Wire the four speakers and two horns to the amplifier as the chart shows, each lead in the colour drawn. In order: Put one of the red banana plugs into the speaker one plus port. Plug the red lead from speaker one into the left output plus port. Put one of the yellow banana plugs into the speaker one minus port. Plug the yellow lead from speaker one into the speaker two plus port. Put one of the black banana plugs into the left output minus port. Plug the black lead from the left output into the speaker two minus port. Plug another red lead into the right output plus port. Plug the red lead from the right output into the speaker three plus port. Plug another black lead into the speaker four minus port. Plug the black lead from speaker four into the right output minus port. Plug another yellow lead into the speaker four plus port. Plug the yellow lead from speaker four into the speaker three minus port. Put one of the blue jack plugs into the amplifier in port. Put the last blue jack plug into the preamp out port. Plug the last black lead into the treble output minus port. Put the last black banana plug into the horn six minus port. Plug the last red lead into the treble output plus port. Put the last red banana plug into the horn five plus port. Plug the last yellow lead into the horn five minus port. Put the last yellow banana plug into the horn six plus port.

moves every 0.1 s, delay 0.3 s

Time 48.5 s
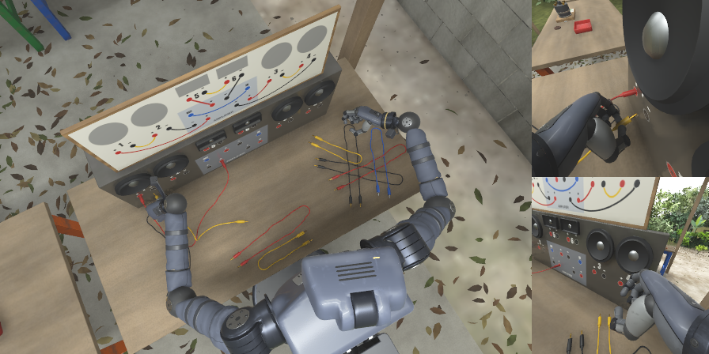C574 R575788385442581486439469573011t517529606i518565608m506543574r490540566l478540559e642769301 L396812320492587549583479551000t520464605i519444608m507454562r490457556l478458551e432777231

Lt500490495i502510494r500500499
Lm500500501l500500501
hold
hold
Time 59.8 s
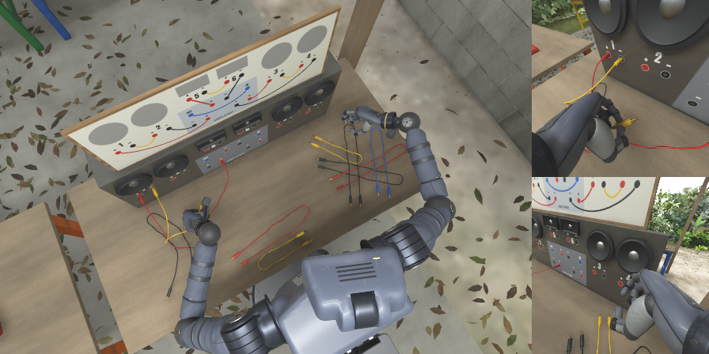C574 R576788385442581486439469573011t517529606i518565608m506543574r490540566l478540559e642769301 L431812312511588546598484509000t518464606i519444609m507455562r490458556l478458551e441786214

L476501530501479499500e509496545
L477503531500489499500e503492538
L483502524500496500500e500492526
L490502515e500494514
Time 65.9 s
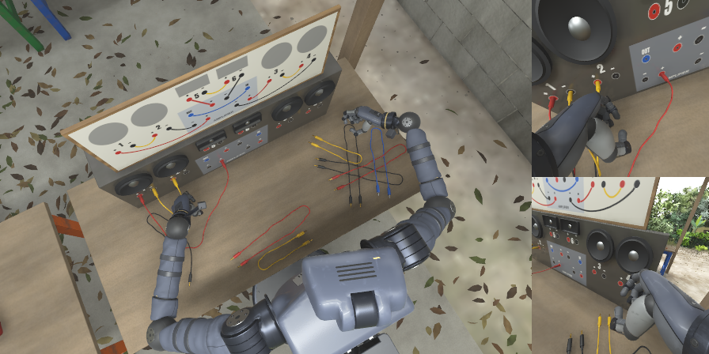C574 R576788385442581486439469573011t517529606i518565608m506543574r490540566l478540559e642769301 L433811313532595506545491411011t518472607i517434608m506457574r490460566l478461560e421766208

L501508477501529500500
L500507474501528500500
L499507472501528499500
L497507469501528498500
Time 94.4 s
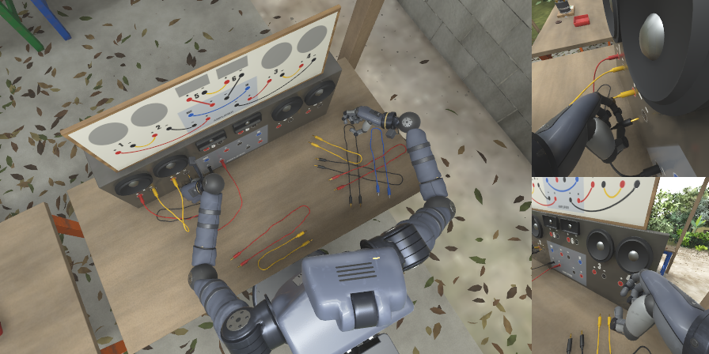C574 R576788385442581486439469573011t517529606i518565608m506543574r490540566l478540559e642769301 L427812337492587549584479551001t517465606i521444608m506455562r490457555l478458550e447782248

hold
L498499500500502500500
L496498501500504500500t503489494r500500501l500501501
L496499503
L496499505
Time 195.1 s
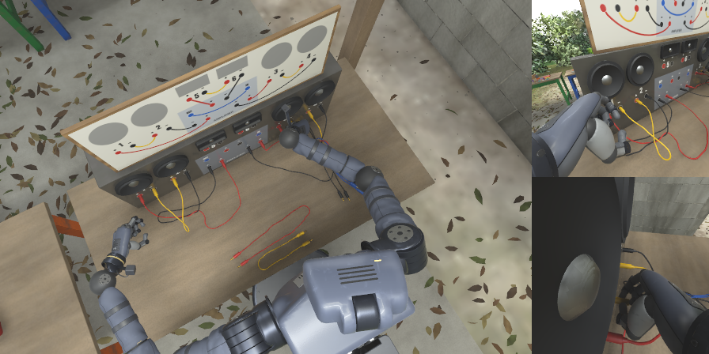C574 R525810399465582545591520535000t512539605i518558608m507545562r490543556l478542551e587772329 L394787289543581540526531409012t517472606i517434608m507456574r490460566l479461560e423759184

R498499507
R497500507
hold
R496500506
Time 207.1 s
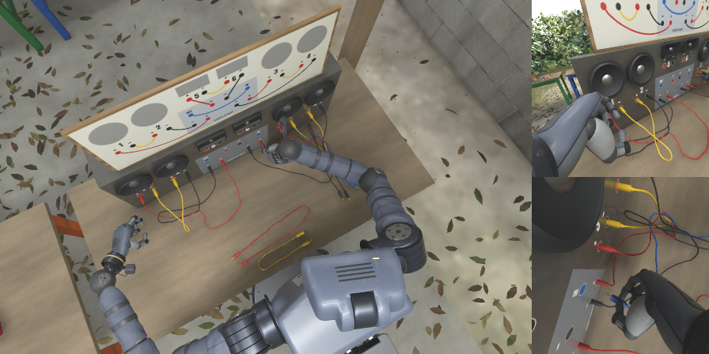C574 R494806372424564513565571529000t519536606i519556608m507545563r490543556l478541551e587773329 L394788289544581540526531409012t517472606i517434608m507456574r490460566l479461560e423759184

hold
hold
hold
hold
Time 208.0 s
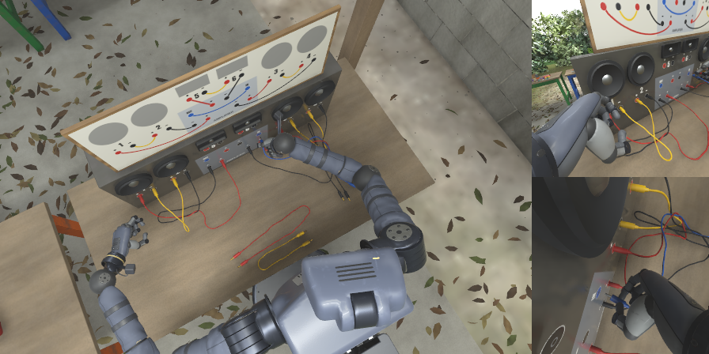C574 R493806374423563512563571532000t518536606i519556608m507545563r489543556l478542551e586772329 L394788289544581540526531409012t517472606i517434608m507456574r490460566l479461560e423759184

R498500505
R499499505501501500500
R500498505502502501500
R501497505502503501500
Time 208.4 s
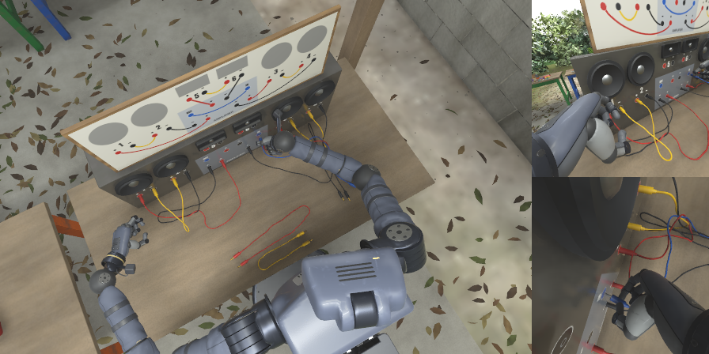C574 R492806377423562512562571534000t518536606i519556608m507545563r489543556l478542551e585772330 L394788289544581540526531409012t517472606i517434608m507456574r490460566l479461560e423759184

R502497505502503501500
hold
R500500501500500500500
hold
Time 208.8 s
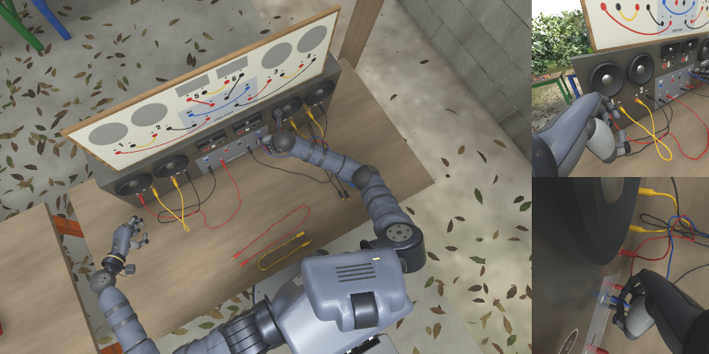C574 R492805378422561516563571533000t517536606i519556608m507545563r489543556l478542551e585772330 L394788289544581540526531409012t517472606i517434608m507456574r490460566l479461560e423759184

hold
hold
hold
hold
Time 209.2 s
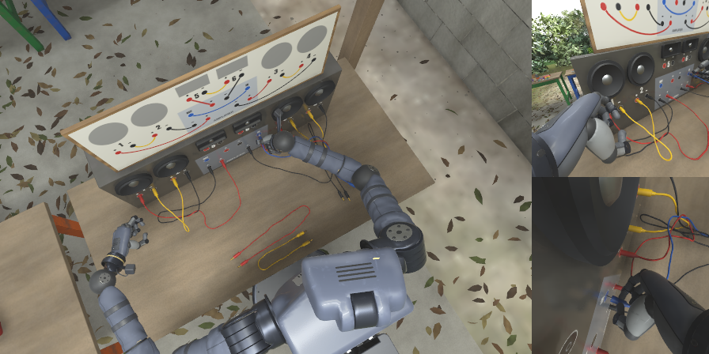C574 R492805378423561516563571533000t517536606i519556608m507545563r489543556l478542551e585772330 L394788289544581540526531409012t517472606i517434608m507456574r490460566l479461560e423759184

R500499501
R500497504500502501500t504527480i507473475
R500495507501504501500t504528479i507473474
R499494509502506501500t505528479
R497495510501507500500i508472473
R495496510500506500500
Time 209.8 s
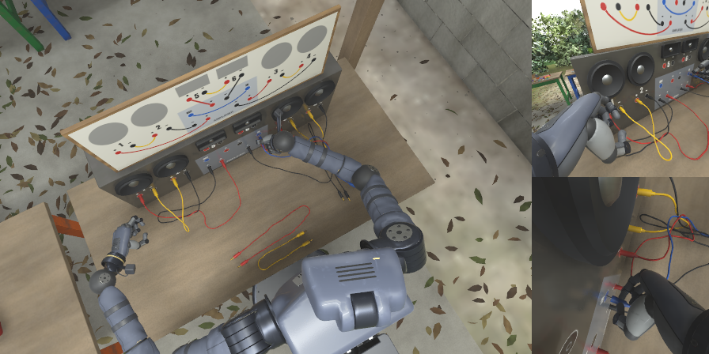C574 R492805378423561518563571532000t516537606i518557608m507545563r489543556l478542551e584772330 L394788289544581540526531409012t517472606i517434608m507456574r490460566l479461560e423759184

R495496511499504500500
R495497511
R496497511t509525481
R496497511501500500500t510525479i508470475
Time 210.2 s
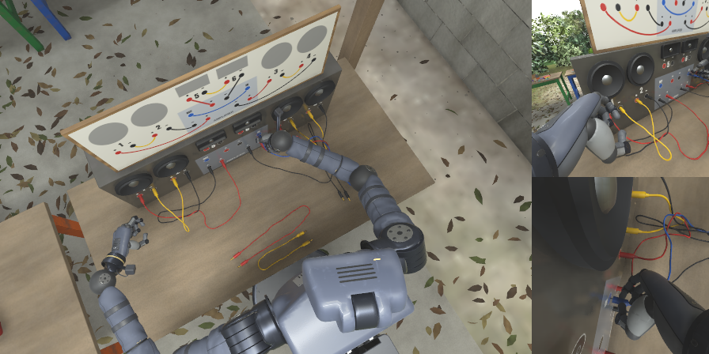C574 R491804380425562523566571526000t513538605i518558608m507545563r489543556l478542551e581772330 L394787289543581540526531409012t517472606i517434608m507456574r490460566l479461560e423759184

R497498510
hold
hold
Rt509526480i507470477
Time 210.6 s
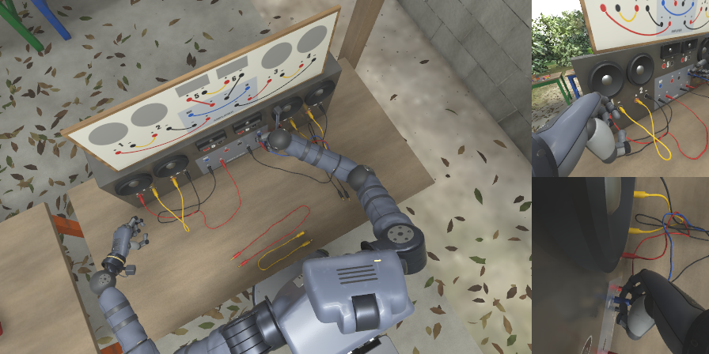C574 R491804382425562523566571526000t512539604i518559608m507545563r489543556l478542551e580771330 L394787289543581540526531409012t517472606i517434608m507456574r490460566l479461560e423759184

R499499504500498500500t509523484i507473480m500500501r500500501l501499501
R500499502500497500500t507511493i503485491m500499505r501497503l501498503
R500499500500497500500t505495500i500501498m500498508r500498508l501498505
R500499499500497500500t504490503i499507500m500500506r500498508l501498507
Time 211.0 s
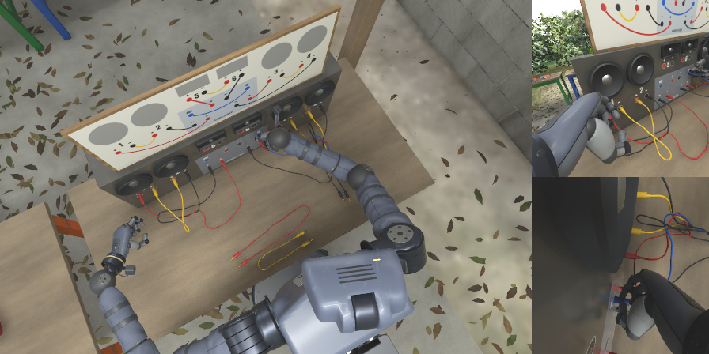C574 R491804382425562523566570526000t513539605i518559608m507545563r489543556l478542551e580771330 L394787289543581540526531409012t517472606i517434608m507456574r490460566l479461560e423759184

Rt504489503i498508500m500500506
R501499498t502492502i499508501m500500505r500499503l500499504
R507497495500499500500t501498500i500502500r500500502
R514494493500497500500t499501499
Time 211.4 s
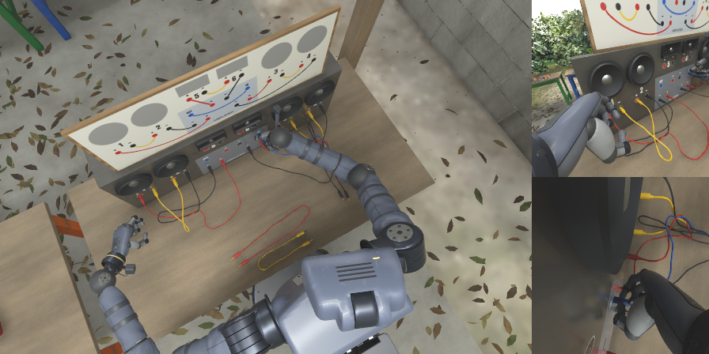C574 R491804382424562520565571528006t517532606i518562607m507544570r490540563l479539557e581771330 L394788289544581540526531409012t517472606i517434608m507456574r490460566l479461560e423759184

R525492489500490498500i500498500
R534491486501482497500e541494503
R535494487503474496500e545490504
R531497489504469495500e540488503
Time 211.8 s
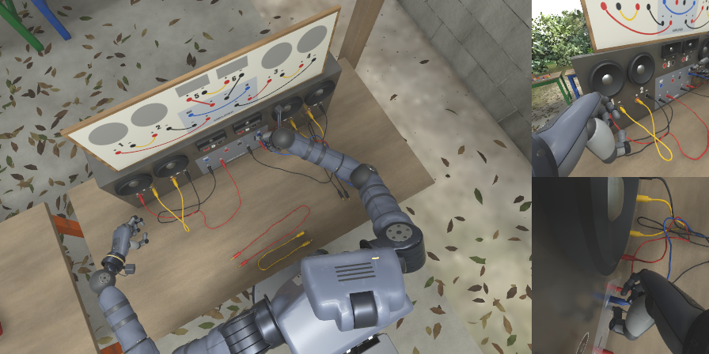C574 R496802378424563514564570533012t517528607i518566608m507543574r490540566l478539560e588771330 L394788289544581540526531409012t517472606i517434608m507456574r490460566l479461560e423759184

R528499490504468495500e536487502
R527501490504468495500e535486500
R528502490505467496500
R529503491506467497500
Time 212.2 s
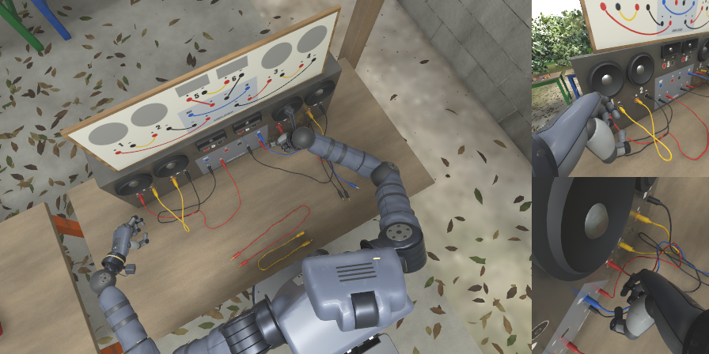C574 R509800373427567490551564557011t517529606i517566608m507543574r490540566l478539560e606766331 L394788289544581540526531409012t517472606i517434608m507456574r490460566l479461560e423759184

R530504491506468498500
R530505490506469499500
R529505491506469499500
R529506491506469500500
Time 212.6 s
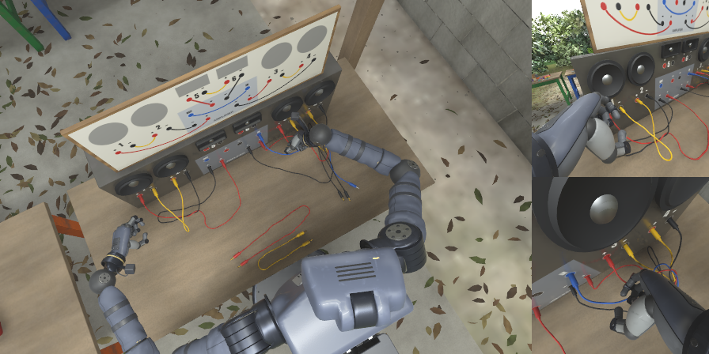C574 R524802367445574461517555582011t517529606i517566608m507543574r490540566l478539560e619761330 L394788289544581540526531409012t517472606i517434608m507456574r490460566l479461560e423759184

R528507491507470501500
R528508491507470501500
R528508491506470501500
R527508491505471502500
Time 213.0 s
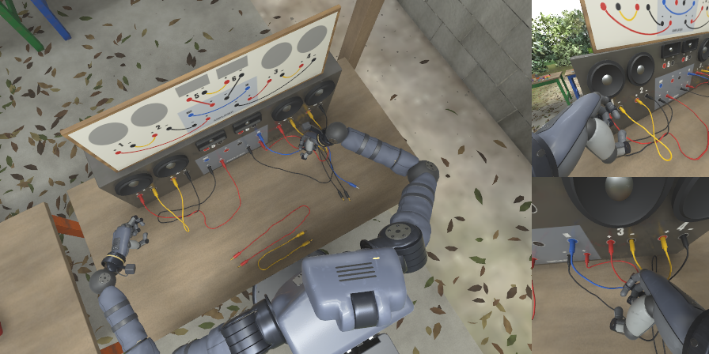C574 R535804363463578449483548586011t517529606i517566608m507543574r490540566l478539560e630755327 L394788289544581540526531409012t517472606i517434608m507456574r490460566l479461560e423759184

R526508492505471503500
R526509492505471504500
R525510492505471505500
R525510492504471505500
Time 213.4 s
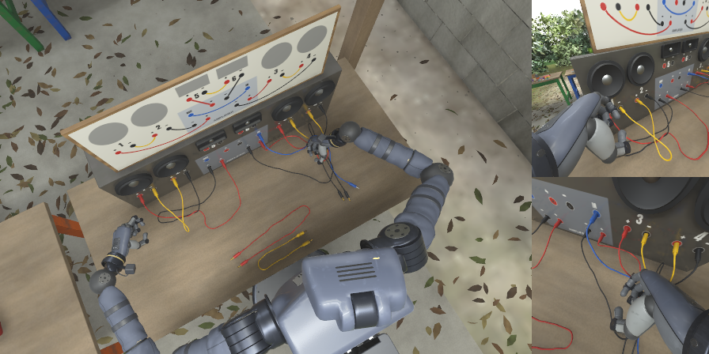C574 R548808359484582445446540574011t517529606i517566608m507543574r490540566l478539560e637752323 L394788289544581540526531409012t517472606i517434608m507456574r490460566l479461560e423759184

R524510492504471505500
R524511492503471505500
R524511493503470506500
R523511493502469507500
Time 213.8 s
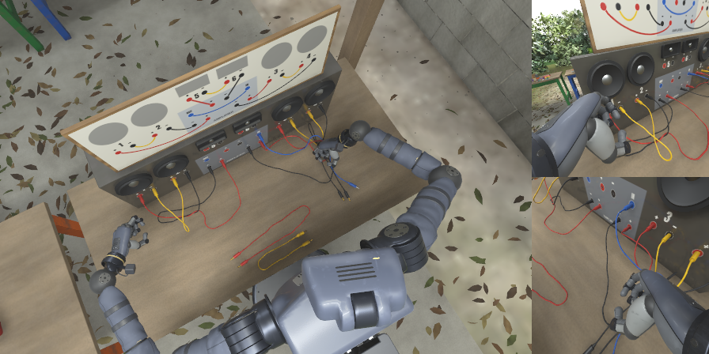C574 R559812355502585448417531547011t517529606i517566608m507543574r490540566l478539560e640750321 L394788289544581540526531409012t517472606i517434608m507456574r490460566l479461560e423759184

R522512493501468507500
R521512493501468507500e493504504
R519512493500468507500
R518512494499467507500
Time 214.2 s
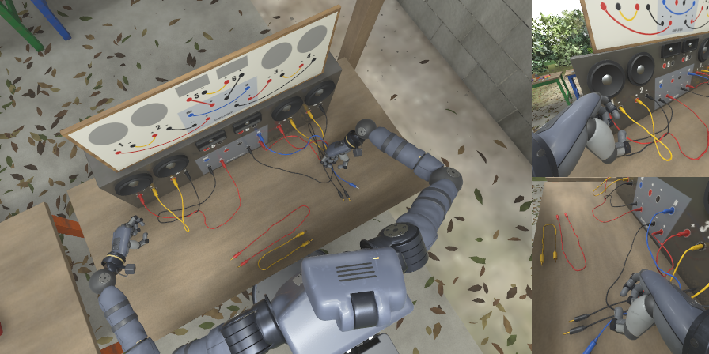C574 R570817352516588455402521507011t517529606i517566608m507543574r490540566l478539560e640752321 L394788289544581540526531409012t517472606i517434608m507456574r490460566l479461560e423759184

R516512494498466507500
R515512495497467507500
R513512495497468506500
R511513496497470505500
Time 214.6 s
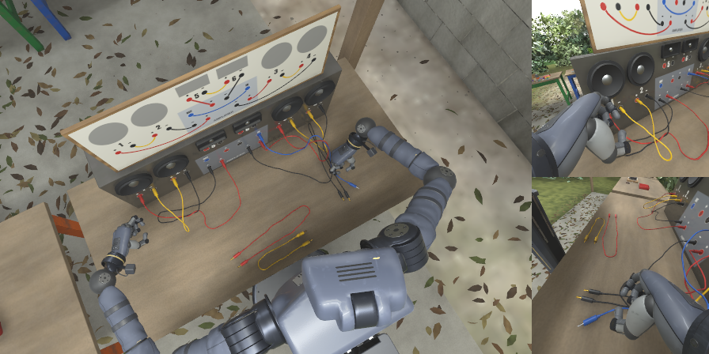C574 R580823350527590466411509454011t517529606i517566608m507543574r490540566l478539560e635755323 L394788289543581540526531409012t517472606i517434608m507456574r490460566l479461560e423759184

R508512497497479503500
R506511498498489502500
hold
R501502499500499500500
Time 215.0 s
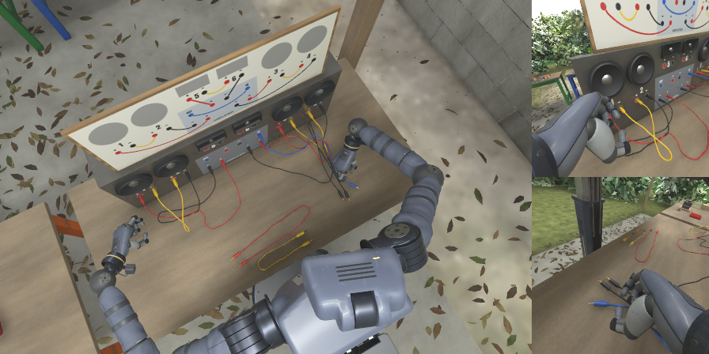C574 R585829348532591474437500422011t517529606i517566608m507543574r490540566l478539560e628759326 L394788289544581540526531409012t517472606i517434608m507456574r490460566l479461560e423759184

hold
hold
R504507496499494501500
R509515491497489502500
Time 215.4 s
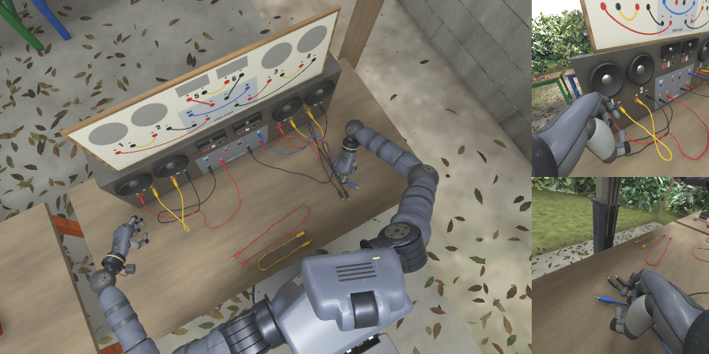C574 R585830348532591475440499420011t517529606i517566608m507543574r490540566l478539560e627760326 L394788289544581540526531409012t517472606i517434608m507456574r490460566l479461560e423759184

R510517489497490502500
R509515491498493501500
R505512495
R501508498
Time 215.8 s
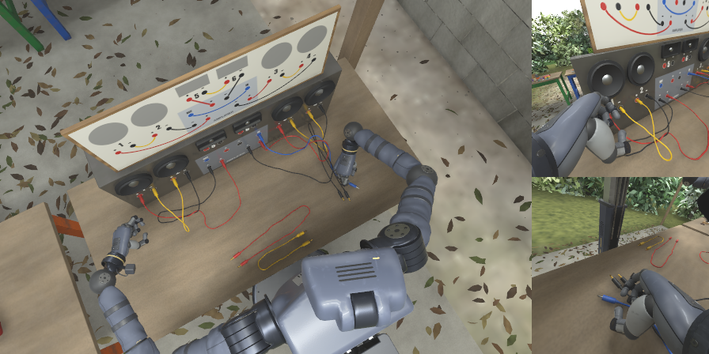C574 R588834345533591476448496415011t517529606i517566608m507543574r490540566l478539560e626762325 L394788289544581540526531409012t517472606i517434608m507456574r490460566l479461560e423759184

R500505499
R500504500
R500502500
hold
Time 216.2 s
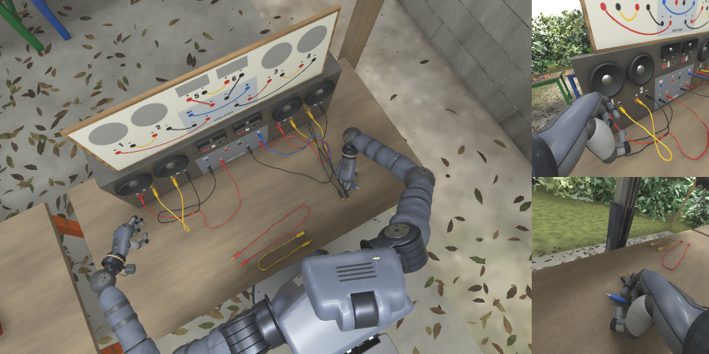C574 R589839343534591476452495412011t517529606i517566608m507543574r490540566l478539560e625763324 L394788289544581540526531409012t517472606i517434608m507456574r490460566l479461560e423759184

hold
hold
Rt501504500i501495500
hold
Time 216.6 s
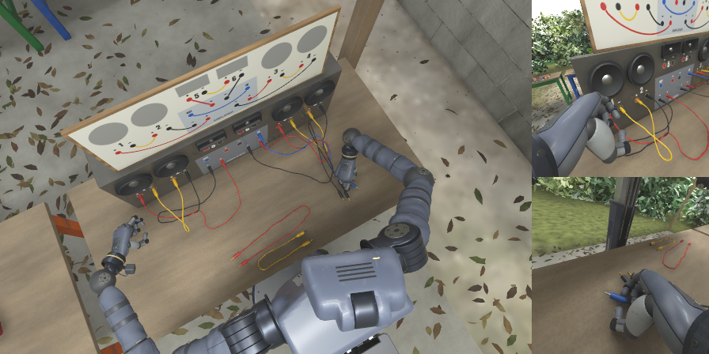C574 R589840343534591476452495412011t517529606i517566608m507543574r490540566l478539560e625764324 L394788289544581540526531409012t517472606i517434608m507456574r490460566l479461560e423759184

Rt500503500i500495500
Rt500502500i501495500
Rt500502500i501495500
Rt500502500i501495500
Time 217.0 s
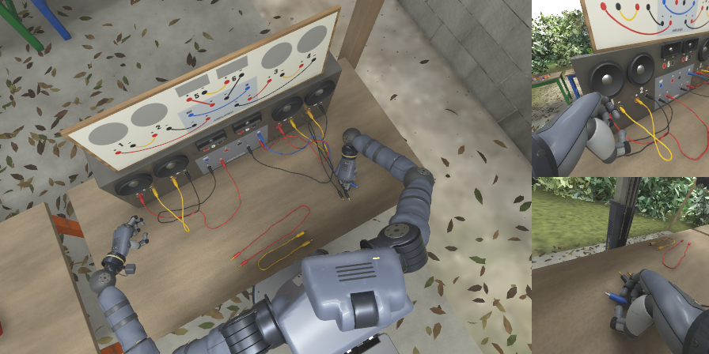C574 R589840343534591476452495412005t518532606i518561608m507543574r490540566l478539560e625764324 L394788289544581540526531409012t517472606i517434608m507456574r490460566l479461560e423759184

Rt500503500
Rt501506497i501493496m500500499r500500499l501500499
Rt502516490i503485489m500500497r500500497l501500497
Rt503523483i505478482
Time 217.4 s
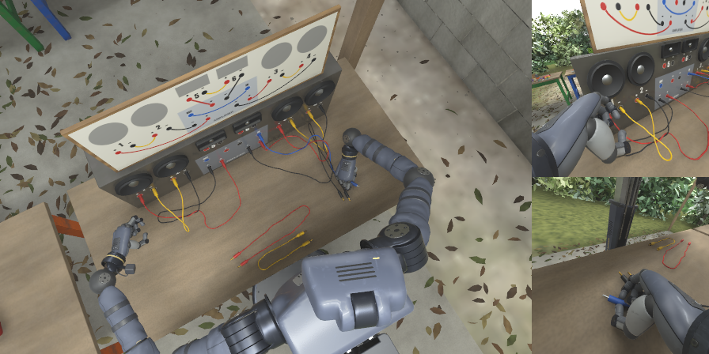C574 R589840343534591476452495412002t518534607i519557609m507543574r490540566l478539560e625764324 L394788289544581540526531409012t517472606i517434608m507456574r490460566l479461560e423759184

Rt503523484i505478482m500500497r500500497
Rt503522486i505478484m500500497r500500497l501501497
Rt502517490i504482488m500500497
Rt501513493i503485491m500500497r500500497
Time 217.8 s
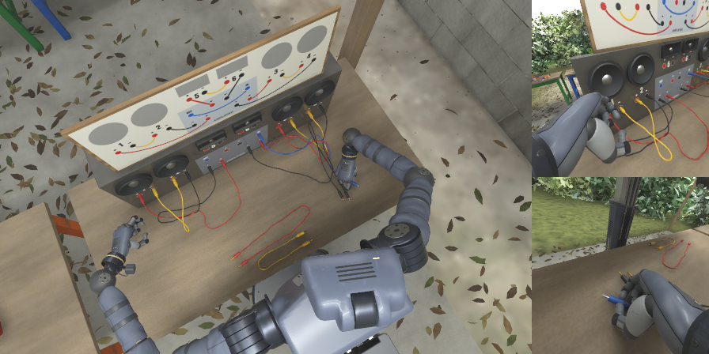C574 R589840343534591476452495412000t518535606i519556608m507544572r490540563l479539557e625764324 L394788289544581540526531409012t517472606i517434608m507456574r490460566l479461560e423759184

Rt501511494i503487492m500500497r500501497l500500498
Rm500500497l500500498
hold
Rm500500497r500501498l500501498
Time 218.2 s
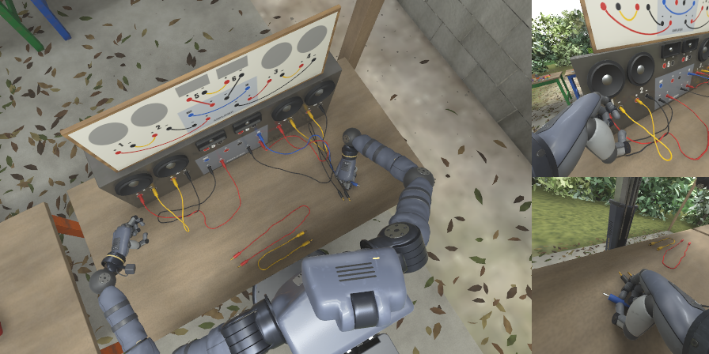C574 R589840343534591476452495412000t518535606i519556608m507544568r490540560l479540554e625764324 L394788289544581540526531409012t517472606i517434608m507456574r490460566l479461560e423759184

hold
R499495500500501500500
R497489499501503500500m500501499r500501499l500501499
R493485499503510498500
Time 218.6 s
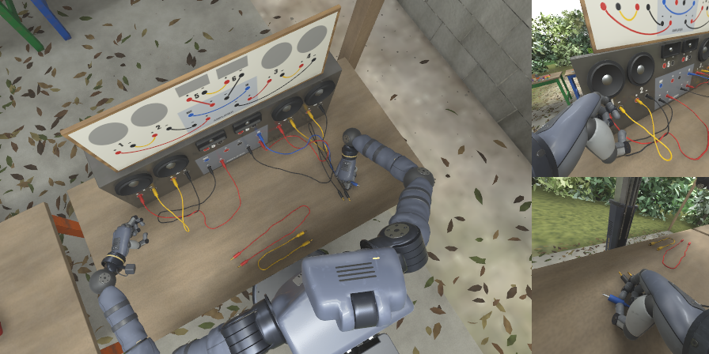C574 R589840343534591476452495412000t518535606i518556608m507544564r490541557l479540552e625764324 L394788289544581540526531409012t517472606i517434608m507456574r490460566l479461560e423759184

R489483498505518496500
R486484498507524493500e519487496
R483485499507528492500
R481487500506529490500t501512493i503486491r499501499
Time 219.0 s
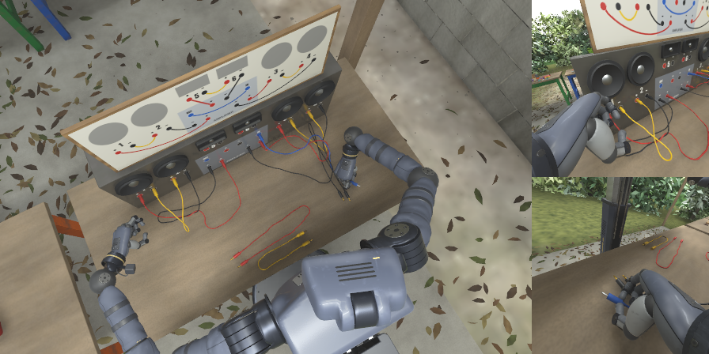C574 R586834343533591475440500420000t518535606i518556608m507545563r490542556l478541551e630761323 L394788289544581540526531409012t517472606i517434608m507456574r490460566l479461560e423759184

R479488500505528489500t501511494i503487492
R477489500504527488500
R476489500503526488500
R475489500502526487500
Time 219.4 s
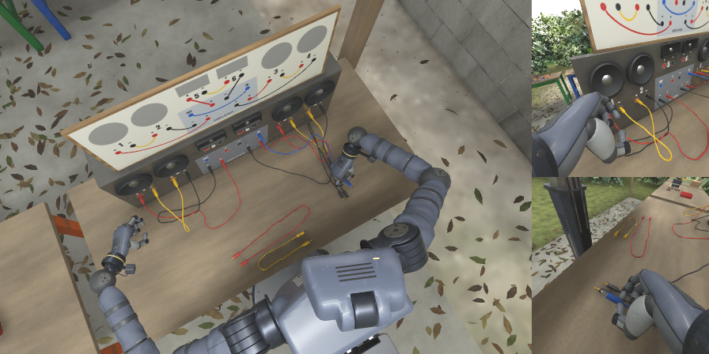C574 R578828342535589470414517452000t518535606i519556608m507545563r490543556l478542551e635757322 L394788289544581540526531409012t517472606i517434608m507456574r490460566l479461560e423760184

R474490500501526487500
R473491500499526488500
R471491500498526488500t501513493i503487491
R469491500497526488500t501511494i503488492
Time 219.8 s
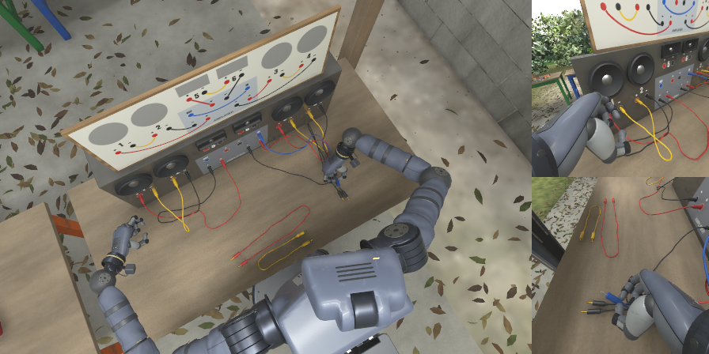C574 R566823342537582456408537492000t518535606i519556608m507545563r490543556l478542551e634757323 L394788289544581540526531409012t517472606i517434608m507456574r490460566l479461560e423760184

R468491499496526488500t501513493i503487491
R468491498495527489500t501511494i502488492
R467491498495527490500t502513493i503487491
R465491497494527491500m500501499
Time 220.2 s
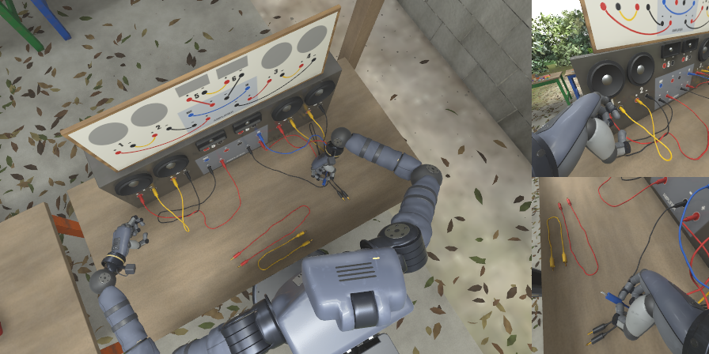C574 R553818341530573439419553524000t517535606i519556608m507545563r490543556l478542551e627759326 L394788289544581540526531409012t517472606i517434608m507456574r490460566l479461560e423760184

R464492496494527491500
R463492495494527492500t502515491i503484489
R462492495494527493500t502513493i503487491e480505505
R462492494494527494500t502515491i503484489
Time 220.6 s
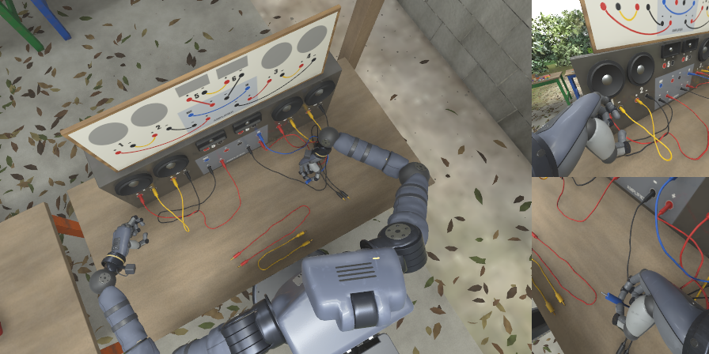C574 R539815339514565426438565545000t517535606i519556608m507545562r490543556l478542551e619763329 L394788289543581540526531409012t517472606i517434608m507456574r490460566l479461560e423760184

R462493493494527495500t502513493i503487491
R460493493494527496500
R459492492494527496500t502511494i502488492
R459493491495527496500
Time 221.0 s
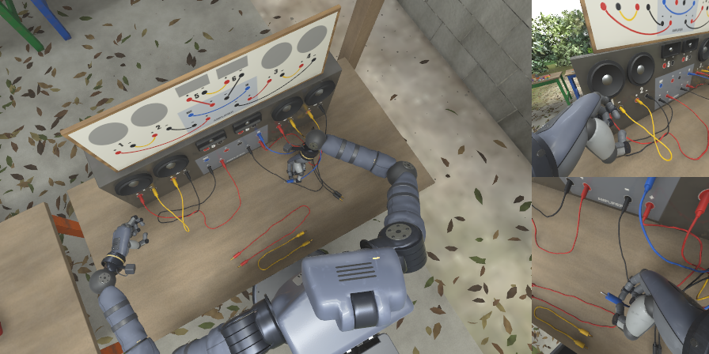C574 R521811337489558419466574558000t517535606i519556608m507546562r490543556l478542551e611766330 L394788289544581540526531409012t517472606i517434608m507456574r490460566l479461560e423759184

R460494491495527497500
R459494491495527497500t502512494i502487493
R459494491496527498500
R461495492496526498500t502515492i503485491
